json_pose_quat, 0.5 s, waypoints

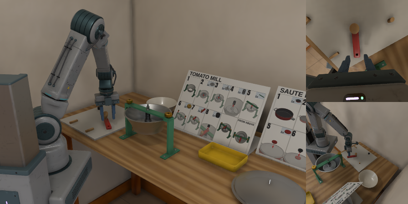R 438 -128 68, 0 0 -100, 42 -91 0, 42. Camera -849 -505 656, 93 11 -36, 12 -99 0
{"arm": {"position": [0.438, -0.128, 0.068], "rotation": [0.001, 0.977, 0.215, -0.001], "gripper": 0.042}}

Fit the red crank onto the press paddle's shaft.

{"arm": {"position": [0.437, -0.127, 0.023], "rotation": [0.001, 0.978, 0.206, 0.003]}}
